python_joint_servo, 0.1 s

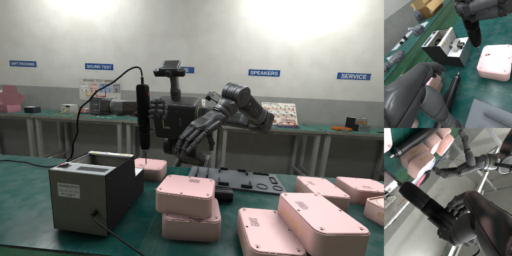R joints 114 14 -87 106 7 -62 -6, 633 105 237, 99 -11 5, 11 99 -4, 38, tips 17 22 124, 21 75 126, 4 75 126, -12 74 121, -27 69 109. L joints 108 58 -67 84 102 -72 -6, 622 285 133, -2 -18 -98, -82 57 -8, 96, tips 15 22 118, 21 -115 119, 4 -116 120, -13 -116 117, -29 -113 96. Torso joints 100. Base. Camera 1165 436 303, -94 -29 -17, -30 95 5
right.servo_j([1.993, 0.243, -1.518, 1.857, 0.124, -1.080, -0.098])
right.gripper.move(0.038)
right.move_thumb(0.017, 0.022, 0.124)
right.move_index(0.021, 0.075, 0.126)
right.move_middle(0.004, 0.075, 0.126)
right.move_ring(-0.012, 0.074, 0.121)
right.move_little(-0.027, 0.069, 0.109)
left.servo_j([1.881, 1.019, -1.177, 1.474, 1.773, -1.257, -0.105])
left.gripper.move(0.096)
left.move_thumb(0.015, 0.022, 0.118)
left.move_index(0.021, -0.115, 0.119)
left.move_middle(0.004, -0.116, 0.120)
left.move_ring(-0.013, -0.116, 0.117)
left.move_little(-0.029, -0.113, 0.096)
torso.move(0.100)
base.move(0.000, 0.000, 0.000)

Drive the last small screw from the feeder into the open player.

right.servo_j([2.043, 0.255, -1.500, 1.760, 0.196, -0.978, -0.137])
right.gripper.move(0.024)
right.move_thumb(0.015, 0.044, 0.118)
right.move_index(0.021, 0.060, 0.123)
right.move_middle(0.004, 0.067, 0.124)
right.move_ring(-0.012, 0.072, 0.121)
left.servo_j([1.882, 1.019, -1.176, 1.475, 1.773, -1.257, -0.104])
left.move_thumb(0.015, 0.021, 0.118)
left.move_index(0.021, -0.114, 0.119)
left.move_ring(-0.013, -0.115, 0.117)
left.move_little(-0.028, -0.114, 0.095)
